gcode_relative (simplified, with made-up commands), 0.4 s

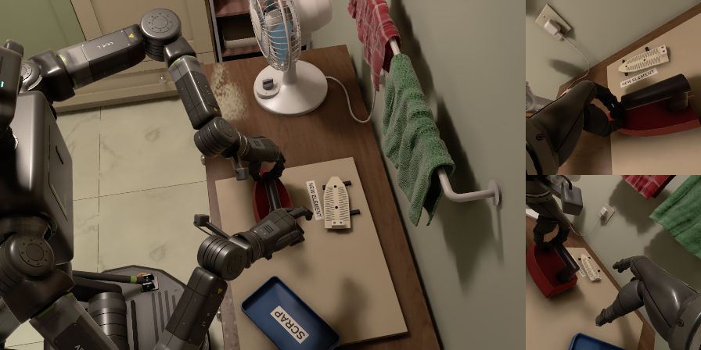R 524 -167 162, 33 19 -92, 79 47 38, 96, tips 15 -12 123, 24 105 124, 6 106 125, -10 40 66, -22 39 60. L 518 52 79, 0 -1 -100, -97 -25 0, 21, tips 15 -30 124, 24 -65 125, 6 -66 125, -9 -40 60, -21 -40 54. Camera 422 -836 1343, 6 58 -82, 98 -19 -6

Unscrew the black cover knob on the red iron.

T1 G91 G1 X0.0 Y0.1 Z0.0
T2 G91 G1 X-0.1 Y0.0 Z-0.4 A0.1 B-0.3 C37.1 S5.7
T2 M100 (thumb) -0.1 1.1 0.5
T2 M100 (ring) -0.5 -1.6 -1.4
T2 M100 (little) -0.3 -1.0 -1.4
